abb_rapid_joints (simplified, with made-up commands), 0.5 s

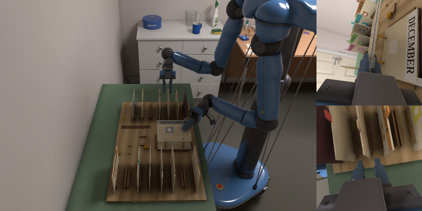R joints 1 4 111 34 -110 -78, 448 -104 100, 1 53 -85, 100 0 1, 26. L joints -45 -22 110 -77 -93 15, 373 228 100, 65 73 -23, 0 -30 -95, 6. Torso joints 688. Base. Camera 525 1143 973, -1 -79 -62, -100 2 0
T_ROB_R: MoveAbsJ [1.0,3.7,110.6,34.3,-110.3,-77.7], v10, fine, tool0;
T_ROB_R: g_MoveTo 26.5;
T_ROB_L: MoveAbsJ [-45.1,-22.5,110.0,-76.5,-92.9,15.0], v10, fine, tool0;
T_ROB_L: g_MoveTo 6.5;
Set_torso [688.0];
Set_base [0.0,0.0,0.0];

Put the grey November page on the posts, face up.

T_ROB_L: MoveAbsJ [-45.0,-21.9,106.2,-76.1,-92.2,18.0], v50, fine, tool0;
T_ROB_L: g_MoveTo 0.0;
Set_base [0.0,-0.1,0.0];
